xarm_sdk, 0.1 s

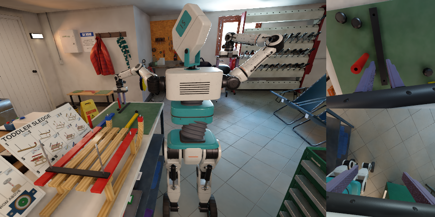R 320 -300 366, 0 0 -100, 0 -100 0, 128. L 473 623 72, 0 0 -100, -12 -99 0, 32. Base. Camera -891 127 602, 91 6 -40, 5 -100 -4
right.set_servo_cartesian([319.9, -300.5, 366.2, -179.9, 0.0, 0.0])
right.set_gripper_position(850)
left.set_servo_cartesian([472.8, 622.6, 72.0, 179.8, -0.1, -6.9])
left.set_gripper_position(212)
base.move(0.0, 0.0, 0.0)

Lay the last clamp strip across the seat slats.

right.set_servo_cartesian([319.8, -300.4, 366.1, -180.0, 0.0, 0.0])
left.set_servo_cartesian([472.8, 622.6, 62.0, 179.8, -0.1, -6.9])
